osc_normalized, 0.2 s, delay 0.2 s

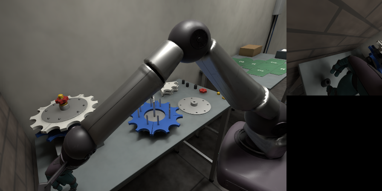R 506 468 910, 0 0 -100, 93 35 0, 31, tips 15 24 124, 24 70 126, 6 70 126, -10 40 67, -22 39 59. Base. Camera 112 516 1374, 57 -67 -48, -79 -61 -8

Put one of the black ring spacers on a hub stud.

[0.004, -0.001, -0.029, 0.000, 0.000, 0.000, 0.49, -0.001, 0.033, 0.006, 0.000, -0.041, 0.004, 0.000, -0.040, 0.005, 0.000, 0.000, 0.000, 0.000, 0.000, 0.000, 0.000, 0.000, 0.000]
